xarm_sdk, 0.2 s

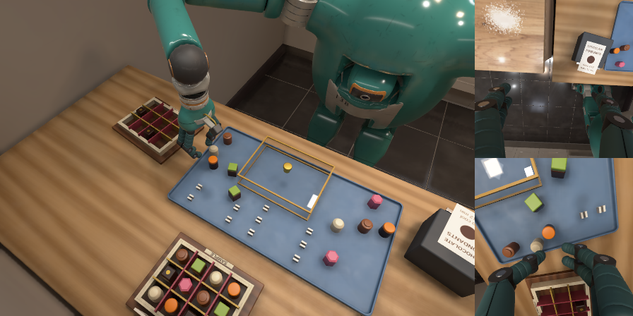R 484 -290 72, 0 -1 -100, 97 -26 0, 24, tips 0 -21 145, 12 20 147, -12 20 147. L 341 440 295, 0 0 -100, 0 -100 0, 126, tips 0 75 145, 12 -74 147, -12 -74 147. Base. Camera 816 25 614, -51 -32 -80, -52 85 -1
right.set_servo_cartesian([483.9, -290.0, 71.6, 179.7, 0.6, 75.1])
right.set_gripper_position(163)
right.move_thumb(0.0, -21.4, 145.3)
right.move_index(11.5, 19.9, 146.8)
right.move_middle(-11.5, 19.9, 146.7)
left.set_servo_cartesian([341.1, 439.9, 294.6, -179.9, 0.0, 0.1])
left.set_gripper_position(850)
left.move_thumb(0.0, 75.1, 145.4)
left.move_index(11.5, -74.1, 146.5)
left.move_middle(-11.5, -74.1, 146.5)
base.move(0.0, 0.0, 0.0)

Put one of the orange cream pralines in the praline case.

right.set_servo_cartesian([480.9, -264.1, 59.6, 179.7, 0.6, 73.1])
right.set_gripper_position(161)
right.move_thumb(0.0, -21.1, 145.2)
right.move_index(11.5, 19.8, 146.8)
right.move_middle(-11.5, 20.7, 146.6)
left.set_servo_cartesian([341.0, 439.8, 294.8, -180.0, 0.0, 0.1])
base.move(-0.1, -0.1, 0.0)
